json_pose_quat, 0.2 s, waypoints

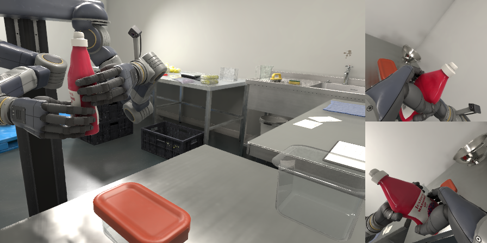R 501 122 1051, -8 99 -10, 100 8 3, 75, tips 15 3 125, 21 91 126, 4 94 125, -13 95 122, -27 91 108. L 499 121 1111, 1 -98 -19, -100 0 -3, 77, tips 14 -2 125, 20 -93 126, 3 -94 126, -13 -92 122, -27 -91 109. Camera 1082 64 1196, -85 45 -29, 46 89 4
{"right": {"position": [0.501, 0.122, 1.051], "rotation": [0.484, -0.495, -0.553, -0.464], "gripper": 0.075, "thumb": [0.015, 0.003, 0.125], "index": [0.021, 0.091, 0.126], "middle": [0.004, 0.094, 0.125], "ring": [-0.013, 0.095, 0.122], "little": [-0.027, 0.091, 0.108]}, "left": {"position": [0.499, 0.121, 1.111], "rotation": [0.439, 0.540, -0.552, 0.459], "gripper": 0.077, "thumb": [0.014, -0.002, 0.125], "index": [0.020, -0.093, 0.126], "middle": [0.003, -0.094, 0.126], "ring": [-0.013, -0.092, 0.122], "little": [-0.027, -0.091, 0.109]}}

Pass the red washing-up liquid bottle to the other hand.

{"right": {"rotation": [0.485, -0.496, -0.552, -0.463], "gripper": 0.060, "thumb": [0.016, 0.032, 0.123], "index": [0.020, 0.076, 0.126], "middle": [0.004, 0.085, 0.125], "ring": [-0.012, 0.089, 0.122]}, "left": {"position": [0.499, 0.122, 1.112], "rotation": [0.438, 0.539, -0.553, 0.460], "gripper": 0.064, "thumb": [0.015, -0.001, 0.125], "middle": [0.003, -0.095, 0.126], "little": [-0.027, -0.092, 0.108]}}
